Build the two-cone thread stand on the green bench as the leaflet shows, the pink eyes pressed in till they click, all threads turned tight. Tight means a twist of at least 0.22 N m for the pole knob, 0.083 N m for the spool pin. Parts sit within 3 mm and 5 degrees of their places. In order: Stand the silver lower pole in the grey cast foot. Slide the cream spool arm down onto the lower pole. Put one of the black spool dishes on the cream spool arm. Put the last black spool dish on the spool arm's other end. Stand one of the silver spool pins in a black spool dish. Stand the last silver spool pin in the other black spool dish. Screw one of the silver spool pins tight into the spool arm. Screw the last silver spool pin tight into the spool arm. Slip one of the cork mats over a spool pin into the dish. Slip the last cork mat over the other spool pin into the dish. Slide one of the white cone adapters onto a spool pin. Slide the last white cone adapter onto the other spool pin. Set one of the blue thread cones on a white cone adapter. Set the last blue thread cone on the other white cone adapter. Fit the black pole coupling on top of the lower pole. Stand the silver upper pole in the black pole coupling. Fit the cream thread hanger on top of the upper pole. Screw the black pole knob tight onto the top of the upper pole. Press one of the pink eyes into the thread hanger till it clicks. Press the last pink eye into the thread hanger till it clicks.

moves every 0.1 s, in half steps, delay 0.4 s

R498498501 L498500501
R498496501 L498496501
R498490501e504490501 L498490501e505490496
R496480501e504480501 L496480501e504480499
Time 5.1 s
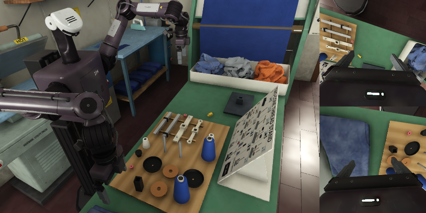C534 R454640349500600500527500596110e380553355 L522613529500600500527500596110e450544554

R496470501e504470501 L496470501e504472499
R496462501e506464500 L496462501e505466496
R498454501e507458502 L499456503e504458494
R499448503e506454504 L499450503e503454490
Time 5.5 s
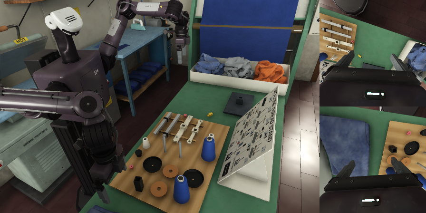C534 R454639349500600500527500596110e380552355 L522612529500600500527500596110e450543554

R498450501e506454504 L498450501e503456490
R498456501e505458502 L498456501e504460494
R498460501e506460500 L498460501e505462496
R498458501e506458500 L496458501e505460496
